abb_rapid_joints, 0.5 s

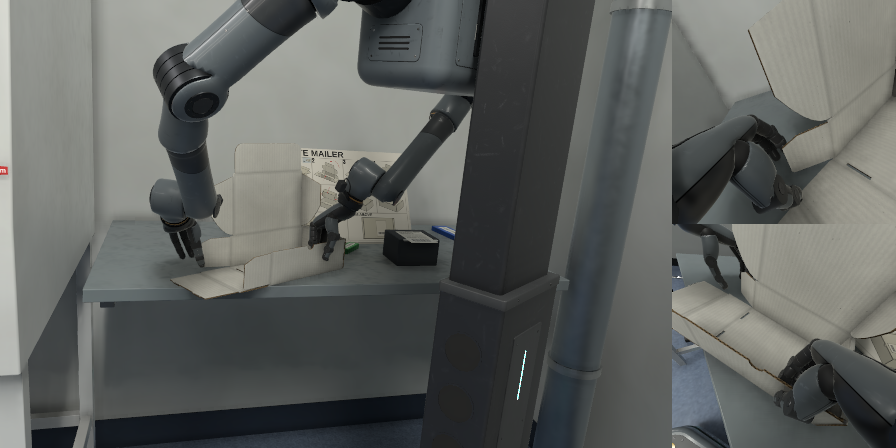R joints 39 56 -101 101 1 -32 113, 401 -131 847, -24 24 -94, 97 6 -24, 0, tips 17 40 122, 24 54 122, 6 54 122, -13 53 121. L joints 38 36 -82 64 52 -1 37, 585 105 838, -3 -37 -93, -92 38 -12, 47, tips 17 -15 124, 26 -78 125, 6 -78 124, -15 -79 121. Torso joints 873. Base. Camera -470 831 1224, 64 -74 -22, -74 -67 8
T_ROB_R: MoveAbsJ [38.8,56.1,-101.2,100.5,0.9,-31.7,112.9], vmax, fine, tool0;
T_ROB_R: g_MoveTo 0.0;
T_ROB_R: Set_thumb [17.4,40.0,121.5];
T_ROB_R: Set_index [24.2,54.0,122.2];
T_ROB_R: Set_middle [5.6,54.4,122.0];
T_ROB_R: Set_ring [-13.1,53.4,120.6];
T_ROB_L: MoveAbsJ [38.3,35.6,-81.9,63.8,52.0,-1.1,37.3], vmax, fine, tool0;
T_ROB_L: g_MoveTo 46.7;
T_ROB_L: Set_thumb [16.8,-15.0,123.5];
T_ROB_L: Set_index [26.4,-78.1,124.6];
T_ROB_L: Set_middle [5.6,-78.2,124.4];
T_ROB_L: Set_ring [-15.4,-78.5,121.0];
Set_torso [872.5];
Set_base [0.0,0.0,0.0];

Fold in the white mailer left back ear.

T_ROB_R: MoveAbsJ [37.8,55.5,-101.0,99.7,-0.2,-32.5,113.5], vmax, fine, tool0;
T_ROB_R: Set_thumb [20.8,65.2,109.4];
T_ROB_R: Set_index [23.5,41.7,116.9];
T_ROB_R: Set_middle [5.6,50.0,120.5];
T_ROB_R: Set_ring [-13.3,50.7,119.6];
T_ROB_L: MoveAbsJ [17.2,34.0,-58.1,76.9,20.3,-19.0,42.7], vmax, fine, tool0;
T_ROB_L: g_MoveTo 46.9;
T_ROB_L: Set_thumb [16.9,-14.8,123.5];
T_ROB_L: Set_index [26.2,-77.7,124.6];
T_ROB_L: Set_ring [-15.3,-78.7,121.0];
Set_torso [870.5];
